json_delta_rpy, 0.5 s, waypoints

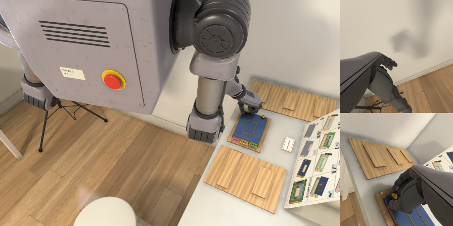R 439 -338 782, 2 -5 -100, 37 -93 5, 24, tips 13 27 124, 22 67 125, 5 65 125, -11 40 63, -27 38 57. L 487 386 893, 0 0 -100, -100 0 0, 96, tips 15 12 123, 26 -105 124, 5 -106 125, -16 -106 122, -40 -102 103. Base. Camera -405 -270 1619, 65 23 -73, 28 -96 -5

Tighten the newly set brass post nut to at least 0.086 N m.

{"right": {"position": {"x": -1.4, "y": -0.4, "z": -1.0}, "rotation": {"roll": 0.2, "pitch": 0.2, "yaw": 51.2}, "grip": 0.24, "thumb": {"thumb_x": 3.5, "thumb_y": 2.0, "thumb_z": 0.2}, "index": {"index_x": -0.2, "index_y": -1.1, "index_z": 0.1}, "middle": {"middle_x": 0.0, "middle_y": 0.2, "middle_z": 0.1}, "ring": {"ring_x": 0.0, "ring_y": -0.2, "ring_z": 2.3}, "little": {"little_x": 0.1, "little_y": -1.2, "little_z": 2.8}}, "left": {"position": {"x": -0.4, "y": 0.0, "z": -0.2}, "thumb": {"thumb_x": 0.0, "thumb_y": -0.1, "thumb_z": 0.0}, "index": {"index_x": 0.0, "index_y": 0.1, "index_z": 0.0}, "middle": {"middle_x": 0.0, "middle_y": 0.1, "middle_z": 0.0}}, "base": {"forward": 0.2, "left": 0.0, "turn_left": 0.0}}
